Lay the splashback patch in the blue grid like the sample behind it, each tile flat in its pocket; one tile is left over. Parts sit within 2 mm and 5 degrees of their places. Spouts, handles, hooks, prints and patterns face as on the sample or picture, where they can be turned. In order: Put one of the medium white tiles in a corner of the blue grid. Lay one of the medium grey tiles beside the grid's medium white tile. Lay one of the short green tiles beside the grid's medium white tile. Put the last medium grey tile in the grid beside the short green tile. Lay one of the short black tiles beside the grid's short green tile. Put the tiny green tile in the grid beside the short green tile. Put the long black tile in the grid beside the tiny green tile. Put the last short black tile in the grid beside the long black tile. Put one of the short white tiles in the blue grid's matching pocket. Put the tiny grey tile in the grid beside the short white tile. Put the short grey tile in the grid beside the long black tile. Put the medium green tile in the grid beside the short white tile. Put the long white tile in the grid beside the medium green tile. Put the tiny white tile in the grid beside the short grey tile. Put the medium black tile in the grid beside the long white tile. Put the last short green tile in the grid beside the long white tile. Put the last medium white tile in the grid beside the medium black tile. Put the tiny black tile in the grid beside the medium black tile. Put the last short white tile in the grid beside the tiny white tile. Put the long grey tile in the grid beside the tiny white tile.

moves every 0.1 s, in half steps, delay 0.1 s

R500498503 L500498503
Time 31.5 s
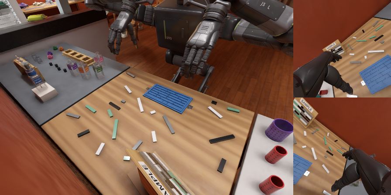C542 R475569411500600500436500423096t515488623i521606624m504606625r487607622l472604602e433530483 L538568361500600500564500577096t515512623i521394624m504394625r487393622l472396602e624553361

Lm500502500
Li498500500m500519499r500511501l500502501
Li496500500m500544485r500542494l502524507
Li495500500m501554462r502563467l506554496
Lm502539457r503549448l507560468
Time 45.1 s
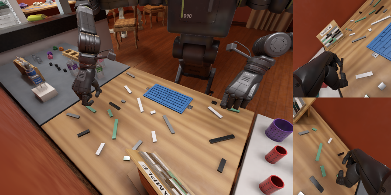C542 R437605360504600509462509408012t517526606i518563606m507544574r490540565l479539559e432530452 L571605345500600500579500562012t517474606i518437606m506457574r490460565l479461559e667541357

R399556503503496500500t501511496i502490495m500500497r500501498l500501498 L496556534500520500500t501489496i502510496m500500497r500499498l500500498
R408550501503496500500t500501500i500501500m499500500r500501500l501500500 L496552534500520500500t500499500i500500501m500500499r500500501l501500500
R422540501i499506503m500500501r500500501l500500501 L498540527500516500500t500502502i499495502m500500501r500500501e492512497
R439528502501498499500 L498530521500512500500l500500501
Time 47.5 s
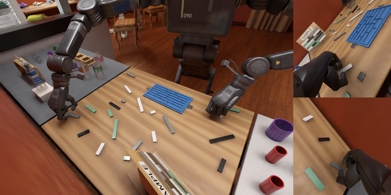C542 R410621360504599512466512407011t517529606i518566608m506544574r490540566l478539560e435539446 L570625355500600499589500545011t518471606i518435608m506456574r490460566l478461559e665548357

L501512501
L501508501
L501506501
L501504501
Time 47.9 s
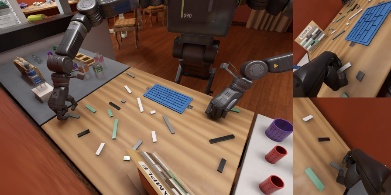C542 R410621360504599511466512407011t517529606i518566608m506544574r490540566l478539560e435539446 L570627355500600499589500545011t518472606i518435607m506456574r490460566l478461559e664549357

hold
R500498500
Li499499501
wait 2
L500498500504500493500
L500492500508500488500i500499502
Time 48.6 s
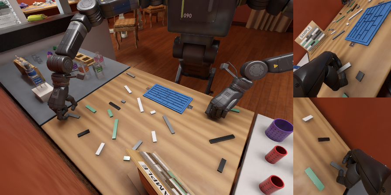C542 R410621360504599511466512407011t517529606i518566608m506544574r490540566l478539560e435539446 L570627355502600500589499545011t517472606i518435607m506456574r490460566l478461559e664549357

L500490500509500483500
L500492500508500485500
L500494500505500490500i500500499
Li500501499
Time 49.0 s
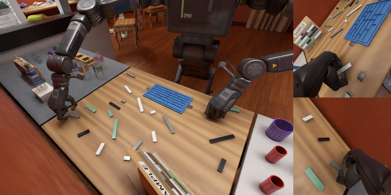C542 R409622360505599512466512407011t517529606i518566608m506544574r490540566l478539560e435539446 L570626355511599505589487545011t518472607i518434609m506456574r490460566l478461559e660548353

hold
hold
Lt500495500i501505500
hold
Li500505500
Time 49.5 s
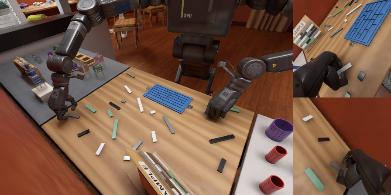C542 R409621360504599512466512407011t517529606i518566608m506544574r490540566l478539560e435539446 L570626355512599505589487545005t518468607i518439608m506456574r490460566l478461559e660548353

Li500505500
Lt500499500i500505500
Lt500498500i501505500
Lt500501499i500501499
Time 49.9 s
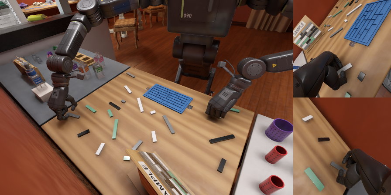C542 R409621360505599512466512407011t517529606i518566608m506544574r490540566l478539560e435539446 L570625355512599505589487545003t518467607i518442609m506457574r490460566l478461559e660548353

Lt500498498i500503498m500500498r500500498l500500499
Lt501497497i501503497m500500497r500500497l501500497
Lt501495498i501504498m500500497r500500497
Lt500496498m500500497r500500497l501499497
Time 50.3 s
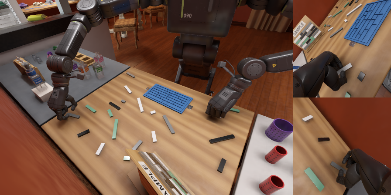C542 R409621360504599512466512407011t517529606i518566608m506544574r490540566l478539560e435539446 L570626355512599505589487545002t518467606i519442608m506456572r490460563l479461557e660548353

Lm500500497r500500497
Lm500500497r500500497l500500498
Lm500500497r500500497l500500498
R501496501 L501490501
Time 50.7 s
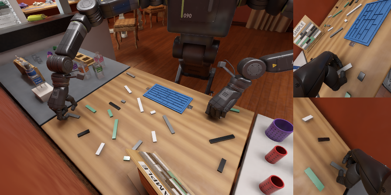C542 R409621360504599512466512407011t517529606i518566608m506544574r490540566l478539560e435539446 L570626355512599505589487545002t518467607i519442608m506456568r490460560l479460554e660548353

L500482503m500500497r500499498l500499498
R501496501499500501500 L491476508500498500500
R501496501 L481474518500496500500
R501496501496500501500 L462472535500492497500m500499499r499499499e457514474
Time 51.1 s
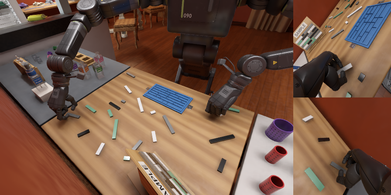C542 R410621360504599511466512407011t517529606i518566608m506544574r490540566l478539560e435539447 L568622356512599505588487546002t518467607i519442608m506456565r490459558l478459552e659548352

R501496501494500503500 L444472549500486497500e429528465
R500498503494500503500 L424478565500482497500e397550459
R501498501496500501500 L411486575502480496500e368566464
R500498500496500501500 L405494580502478496500e348572477
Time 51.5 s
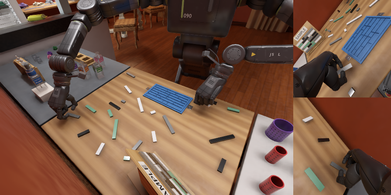C542 R410621360503600507466508406011t517529606i518566608m506544574r490540566l478539560e434539449 L553617369513599508582485556003t518467607i519442608m506455564r490458557l478459552e639557345

R501498501494500503500 L407498579500478497500e343568496
R503498503494500503500 L408500580500478497500e344564514
R504498502494500503500 L409498579501478499500e349556531
R503496500496500501500 L412498579501478499500e360546543
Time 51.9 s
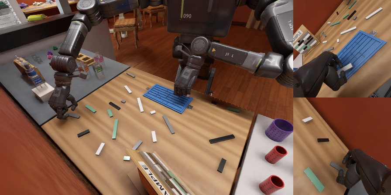C542 R409621360501600503466504406011t517529606i518566608m506544574r490540566l478539560e434539450 L534617385514598511571483568003t518467607i519442608m506455564r490458557l478459552e607570347

R503496500496500501500 L420500572501480499500e375538551
R503496500496500501500 L431504561501484499500e399528550
L446510548501488499500
R503496500497500500500 L465510533501492499500
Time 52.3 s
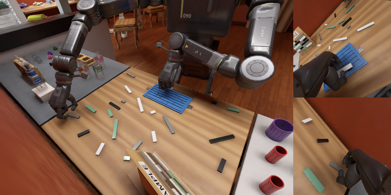C542 R409621360501600501466501406011t517529606i518566608m506544574r490540566l478539560e434539451 L519619398514598514562481576003t518467607i519442608m506455564r490458557l478459552e586577357

L481510521500494500500
R504498502499500501500 L493508510
R504500502
L501502499
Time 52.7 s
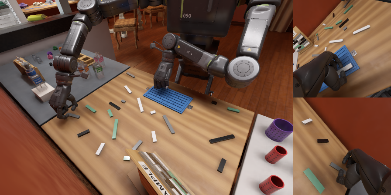C542 R410622360500600500466500406011t517529606i518566608m506544574r490540566l478539560e433539452 L516621401514598514560480578003t518467607i519442608m506455564r490458557l478459552e583578360

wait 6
R503496500
hold
hold
R504506502 L503500503501496499500
R504514502 L501502504501492499500
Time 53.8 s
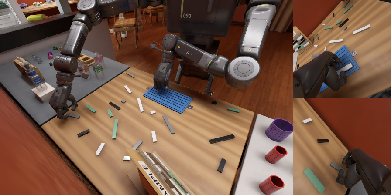C542 R409622360500600500466500406011t517529606i518566608m506544574r490540566l478539560e434540451 L516621401514598514560480578003t518467607i519442608m506455564r490458557l478459552e583579361

R504518502 L501506504
R504516502 L503508500
R504514502e502502490 L506508500
R503510500 L504506502
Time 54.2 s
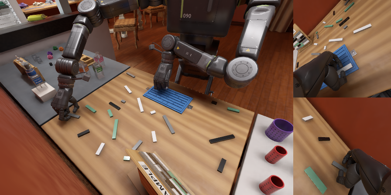C542 R410626360500600500466500406011t517529606i518566608m506544574r490540566l478539560e434541450 L516623401514598515557479580003t518467607i519442608m506455564r490458557l478459552e583580361

R501504499 L500502503
R503506503 L497500503
L499498501501500504500
L500500500504500507500
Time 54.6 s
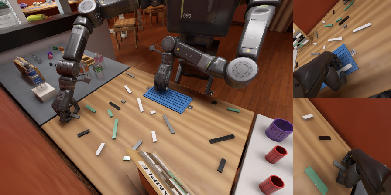C542 R410627360500600499466499406011t517529606i518566607m506544574r490540566l478539560e434541449 L516623401514598515557480580003t517467607i519442608m506455564r490458557l478459552e583580362

L501500499
L501500499
hold
Ri499500500
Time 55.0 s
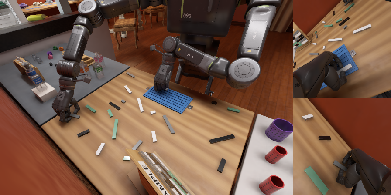C542 R410627360500600499466499406011t517529606i518566607m506544574r490540566l478539560e434541449 L515624401511598517558480579003t517467606i519442608m506455564r490458557l478459552e585580361

Ri499500501 L503498500
hold
hold
R503496503509500497500 Lt501498499i500503499
R503490503516500496500 Lt500499500i500501500
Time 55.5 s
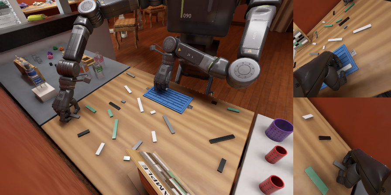C542 R410627360501600501466501406011t517529606i517566608m506544574r490540566l478539560e434541449 L516624401511598517558480579003t517467606i519442608m506455564r490458557l478459552e585580361

R501490501517498495500 Lt500501500i500499500
R501490499516498493500 Lt500502500i500498500
R503492497510500496500 Lt500503500i500497500
Li499495500m500501504r500500502l500501502
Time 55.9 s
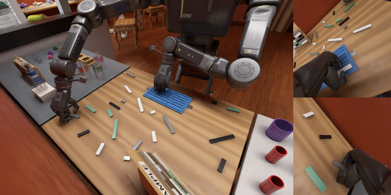C542 R410626360505599512467513407011t517529606i517566608m506544574r490540566l478539560e435541445 L516624401511598517558480579006t518469606i518440609m506455564r490458557l478459552e585580361

Ri500500499 Lt500501500m500500506r500500504l501502503
Li500498499m500500506r500501503l501501505
Lm500500505r500500502
Rt500505500i500495500 Lr500500502l500500503
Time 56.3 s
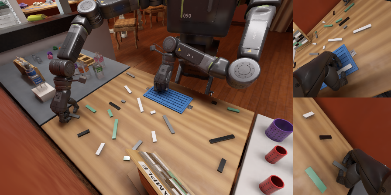C542 R410626360505599512466513407011t517529606i517566607m506544574r490540566l478539560e435541445 L516624401511598517558480579008t518470607i518437608m506456571r490459561l479461557e585580361

Lm500500502r500500502
Ri500495500 Lm500500502r500500502
Ri500495500 Lr500500502l500500501
Rt500501500i500495500 Lr500500502
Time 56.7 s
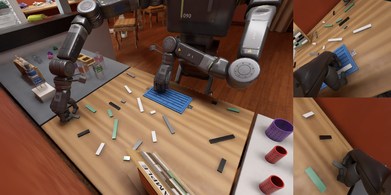C542 R410626360504599512466513407003t517533606i518560608m506544574r490540566l478539560e435541445 L516624401511598517558480579008t518470607i518437608m506456574r490459564l478461559e585580361

Rt500502500i500495500
Rt500499499i500499499 Lr500501501
Rt501502498i501497498m500500498r500500498l501500498 Lr500501501
Rt501503498m500500497r500500497
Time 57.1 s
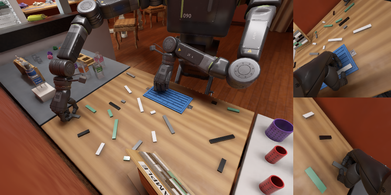C542 R410626360505599512466513407003t518533606i519558608m506544573r490540565l479539559e435541445 L516624401511598517558480579008t518470607i518437608m506456574r490460566l478461559e585580361

Rt501504498i501496498m500500497r500500497l501500497
Rm500500497r500500497
Rm500500497r500500497l500500498
Rm500500497r500500497l500500498
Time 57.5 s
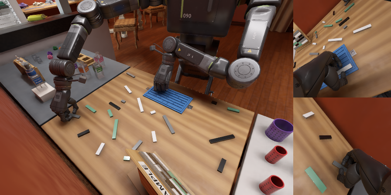C542 R410626360504599512466513407003t518533606i519558608m506544569r490540562l479539556e435541445 L516624401511598517558480579008t518470607i518437608m506456574r490460566l478461559e585580361

R503494500 Lt500501500i499499500
R503488500m500500497r500501497l500501498 L503492500
R503482503 L503482497
R511476512 L505476490
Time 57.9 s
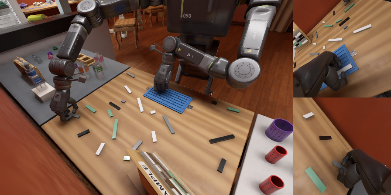C542 R410624360505599512466513407003t518533606i519558608m507544566r490541559l478540554e435540445 L516622401511598517558480579009t518470607i518436608m506456574r490460566l478461559e585580361

R520472522500502500500t499503498m500501498r500501499l500501498 L508474479501502501500
R538470541501504499500 L510476458500506503500e522474468
R556470560503506500500 L512480437498510504500e537468457
R576476576503506500500 L510488414498512504500e553464454
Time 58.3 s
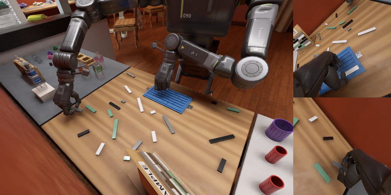C542 R417619368505599513464513408003t517533606i519558608m507545564r490542558l478541552e432535455 L517618393510598516561481577010t518471607i518436608m506456574r490460566l478461559e589575355

R592484587501508499500 L504494401498514504500e558464457
R600492587501510499500 L488498396497518506500e548462464
R605498583503510497500 L470498400498520507500
R609500579504510499500 L447498410498520507500
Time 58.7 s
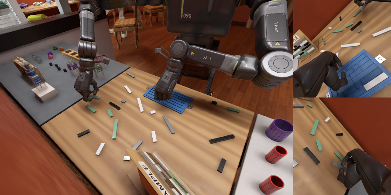C542 R437617385506599513458514410003t517534606i519558608m507545564r490542558l478541552e431532472 L514617372509599514571484569010t518471607i518436608m506456574r490460566l478461559e599568347

R612500573504510499500 L429498427498518507500
R619498564503510497500 L413498444498518507500
R624498557503512497500e500510494 L402498460498518507500e432482509
R629498544504512499500e499516463 L396496476498516507500e419482515
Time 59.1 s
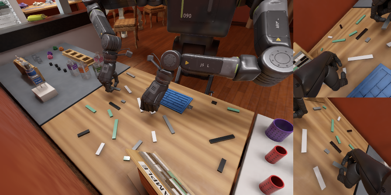C542 R460617399508599514451516414003t517534606i519558608m507545564r490542558l478541552e432534477 L497617359507599512580487559010t518471607i518436608m506456574r490460566l478461559e590564347

R629498533504512499500e500528435 L394498489498514507500e413486527
R634500520503512497500e505542405 L391498500500514506500e407488538
R634498509503512497500 L391498506500512506500e404486546
R630498496504512499500 L395502510498512504500
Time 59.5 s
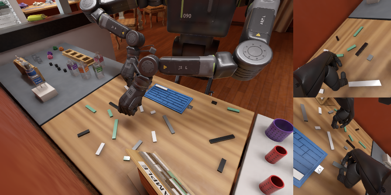C542 R487617404510598515445518419003t517534606i519558608m507545564r490542558l478541552e433542458 L474617358504599512586490551010t518471607i518436608m506456574r490460566l478461559e572561354

R621498489504512499500 L402506515498510504500
R601504482501510499500 L417510517498508504500
R579510482501508499500e551544414 L437512518498506504500
R556512486 L458514514
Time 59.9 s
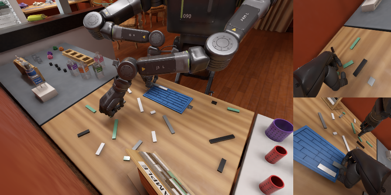C542 R510618400512598516439520424003t517534606i519558608m507545564r490542558l478541552e443554434 L456620360503599511589492545010t518471607i518436608m506456574r490460566l478461559e556558366

R534512490 L474512510
R516508496 L488508505
R506504497 L497504506
hold
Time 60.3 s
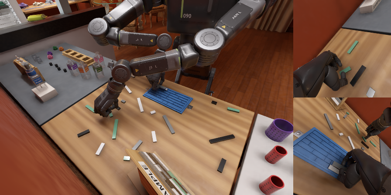C542 R512620399512598516438520424003t517534606i519558608m507545564r490542558l478541552e447557430 L453622361503599511589493545010t518471607i518436608m506456574r490460566l478461559e551558372

hold
R501498501500502500500
Rt501503498r499501499
hold
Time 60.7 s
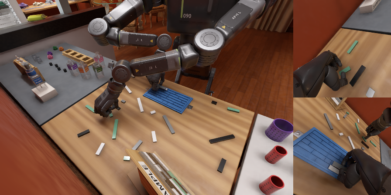C542 R512620399513598516438521424003t517533606i519558608m507545564r490542557l478541552e447557430 L453622361503599511589493545010t518471607i518436608m506456574r490460566l478461559e552558372

hold
hold
hold
R503500500
hold
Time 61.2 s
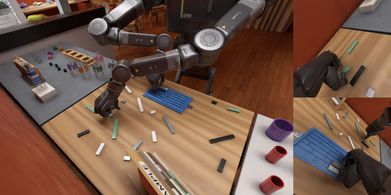C542 R512620399513598516438521424003t518533606i519558608m507545564r490542557l478541552e447557430 L453622361503599511589493545010t518471607i518436608m506456574r490460566l478461559e552558372

hold
R501498501
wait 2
R503500500497498503500 L503504500
R506504500494496505500 L503512500
R504508502 L504514502
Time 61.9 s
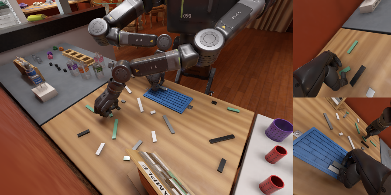C542 R512621399511598515438519424003t518533606i519558608m507545564r490542557l478541552e447558430 L453623361503599511589493545010t518471607i518436608m506456574r490460566l478461559e551559372

R503510503497500503500 L503512503
R500508503 L503508500
R501504501 L501504501
R504502499 L501500501501500501500
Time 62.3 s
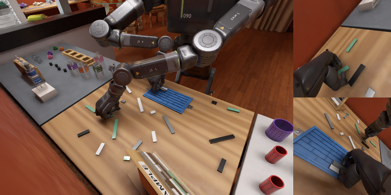C542 R512623399510599513438517423003t518533606i519558608m507545564r490542557l478541552e448559430 L453625361503599511589493545010t518471607i518436608m506456574r490460566l478461559e551559373

R506500497
R504500499497500497500 L504498499
R501500499496500496500
R500500500496500496500
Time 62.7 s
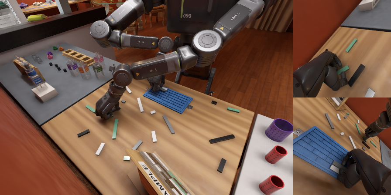C542 R513624399511599512439516423003t518533606i519558608m507545564r490542557l478541552e447560431 L453626361502599511589493545010t518471607i518436608m506456574r490460566l478461559e551560373

R500498500
hold
hold
R501498501500500500500
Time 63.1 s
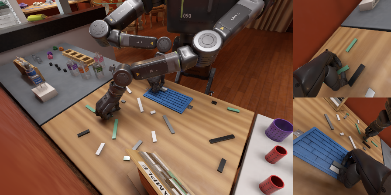C542 R512624399512599511439516423003t518533606i519558608m507545564r490542557l478541552e447560432 L453626361502599511589493545010t518471607i518436608m506456574r490460566l478461559e551560373

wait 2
R503498500
hold
Rt500502499i500498499 Lt500495500i501505500
Rt501500500i500499500
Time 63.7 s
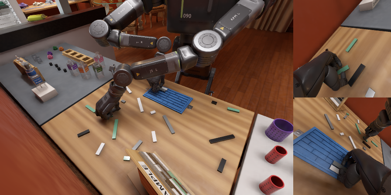C542 R512624399512599511439517423003t518533606i519558608m507545564r490542557l478541552e447560432 L453626361502599511589493545008t518469607i518437608m506456574r490460566l478461559e551560373

Rt500499500i500501500 Li501505500
Rt500498500i500502500 Lt500498500i500505500
Rt500497500i500504500m500500501 Li500505500
Ri499504500m500499505r500498503l501498503 Lt500501499i500501499
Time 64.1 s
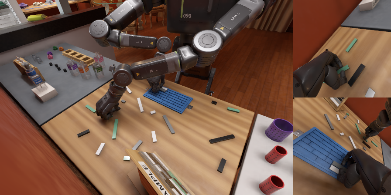C542 R512624399512599511439517423005t518532606i519559608m507545564r490542557l478541552e447560432 L453626361502599511589493545002t517466607i518442608m506456574r490460566l478461559e551560373

Rt499499500m500499507r501497504 Lt501498497i501503497m500500497r500500497l501500498
Rm500499507r500499506l500499505 Li501502498
Rm500500505r500500504 Lt500496498i500504499m500500497r500500497l501499497
Rm500500502r500501503l500500504 Lm500500497r500500497
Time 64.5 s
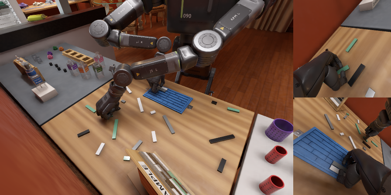C542 R512624399513599511439517423008t518530606i518563608m507543572r490540562l478539556e447560432 L453626361502599511589493545003t518466606i519442608m507456572r490460563l479461557e551560373

Rm500500502r500500502 Li501505498m500500497l500500498
Rr500500502 Lm500500497r500500497l500500498
hold
Rt500499500i500502499 Lm500500497r500499498l500499498
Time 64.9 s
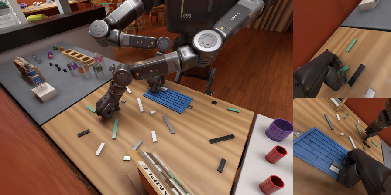C542 R512624399513599511439517423008t517530606i518563608m507543574r490541565l478539559e447560432 L453626361502599511589493545002t518466606i519442608m507456568r490460560l479460554e551560373

R501490501 L501490501
R500482500i500501500 L503482500
R492476497 L507474493500498500500m500499499r500499499l500500499
R476474492499502499500e475468517 L515472486500494500500
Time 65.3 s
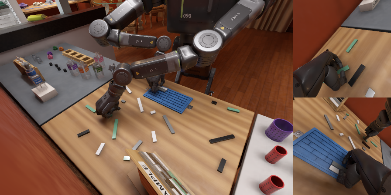C542 R512622398513599511439517423010t517529606i518565608m507543574r490541566l478539559e446558432 L453624361502599511589493545002t518466606i519442608m507456565r490459559l478459553e552559372

R450476487496502496500 L531470477500488497500
R424480486495504494500 L549472473502484496500
R404488494492506491500 L575478487502480496500e566504436
R391494500489508491500 L599486506502476496500e585510432
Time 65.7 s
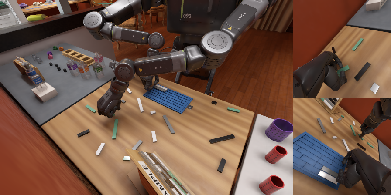C542 R500617396516598508438516423010t517529606i518565608m507543574r490541566l478539559e436548447 L461618356503599512584491553003t518466606i519442608m507455565r490459558l478459552e561559361

R389498524488508490500 L616492528503476494500
R393498553486510488500 L621496545503480494500
R411498586485510487500 L622498561503482494500
R434498611485510487500 L621500568503484494500
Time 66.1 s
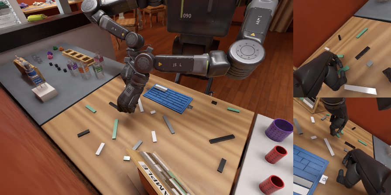C542 R477617402524597498434515426010t517529606i518565608m507543574r490541566l478539559e433537482 L484617362504599513574488566003t518466606i519442608m507455565r490459558l478459552e580564351

R460502622488510490500 L618500574503486494500e566524485
R481506624489510491500 L618500576502486496500e558522492
R496510605492506494500 L610500575502488496500e551524499
R504512586493504496500e547460574 L603502573503490494500e542528507
